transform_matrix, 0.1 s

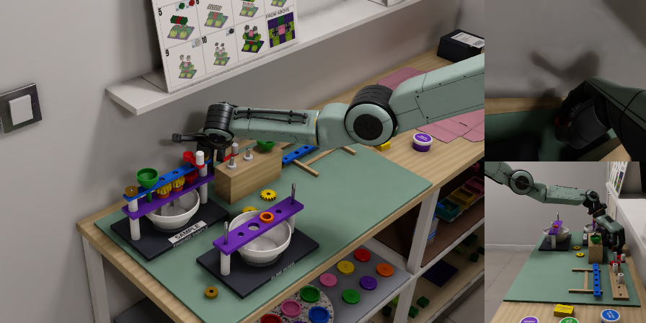R 837 3 34, 7 2 -100, 54 -84 2, 21, tips 19 35 149, 31 75 150, 8 75 150, -13 48 75. Base. Camera 115 1134 1000, 39 -72 -57, -87 -49 3
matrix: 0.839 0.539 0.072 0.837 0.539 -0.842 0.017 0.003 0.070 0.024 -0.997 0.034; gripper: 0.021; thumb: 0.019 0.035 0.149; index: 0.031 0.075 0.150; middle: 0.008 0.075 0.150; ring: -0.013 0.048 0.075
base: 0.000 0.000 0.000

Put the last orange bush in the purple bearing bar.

matrix: 0.836 0.543 0.076 0.836 0.543 -0.839 0.013 0.004 0.071 0.030 -0.997 0.047; gripper: 0.006; thumb: 0.021 0.044 0.147; index: 0.030 0.070 0.149; middle: 0.008 0.072 0.149; ring: -0.013 0.048 0.072
